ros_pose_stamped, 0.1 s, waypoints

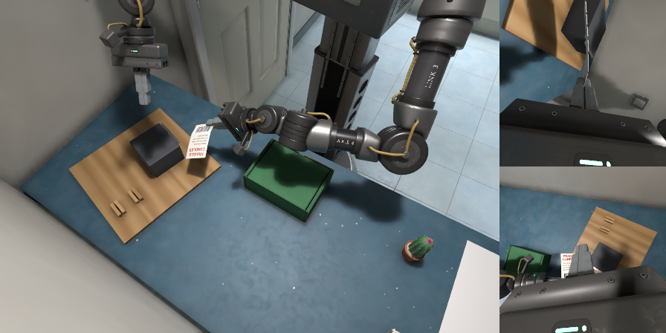R 623 -135 325, 47 32 -82, 56 -83 0, 0. L 491 -87 141, 31 -83 -46, 16 -43 89, 0. Base. Camera 815 395 857, -35 -36 -86, -67 74 -4
right_pose: {position: {x: 0.6228, y: -0.1348, z: 0.3247}, orientation: {x: -0.913, y: -0.279, z: -0.286, w: 0.087}}
right_gripper: {position: 0.0000}
left_pose: {position: {x: 0.4910, y: -0.0871, z: 0.1413}, orientation: {x: 0.841, y: 0.152, z: 0.093, w: 0.511}}
left_gripper: {position: 0.0004}
base: {forward: 0.0000, left: 0.0000, turn_left: 0.000}

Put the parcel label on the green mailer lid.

right_pose: {position: {x: 0.6227, y: -0.1350, z: 0.3241}, orientation: {x: -0.913, y: -0.277, z: -0.286, w: 0.090}}
right_gripper: {position: 0.0021}
left_pose: {position: {x: 0.4804, y: -0.0519, z: 0.1411}, orientation: {x: 0.815, y: 0.253, z: 0.154, w: 0.499}}
left_gripper: {position: 0.0037}
base: {forward: 0.0001, left: 0.0000, turn_left: 0.000}
